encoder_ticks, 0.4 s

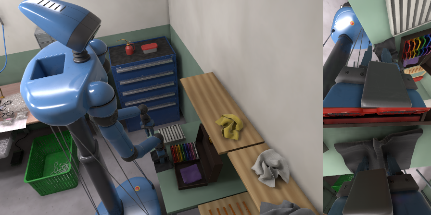R joints -45 5 62 0 -67 42, 324 27 14, 0 0 -100, 5 -100 0, 55. L joints 8 -24 107 16 -80 48, 292 186 118, 9 -25 -96, 84 -49 21, 30. Torso joints 841. Base. Camera 201 -1064 1463, 12 75 -66, 97 -24 -9
1538,2103,2753,2049,1287,2526,55,2141,1770,3270,2226,1138,2595,30,841,0,0,2048

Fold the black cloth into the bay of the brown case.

1538,2104,2744,2049,1294,2526,46,2141,1770,3269,2226,1137,2596,30,840,0,0,2048
